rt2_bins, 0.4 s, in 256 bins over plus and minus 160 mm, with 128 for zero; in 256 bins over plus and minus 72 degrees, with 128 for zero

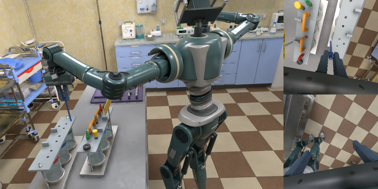R 281 -386 340, 0 0 -100, 0 -100 0, 110. L 249 641 303, 0 -1 -100, 63 78 -1, 14. Base. Camera -626 875 731, 71 -54 -46, -63 -78 -5

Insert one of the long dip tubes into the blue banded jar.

0 128 128 128 128 128 128 0 91 188 123 128 128 128 232 128 128 128
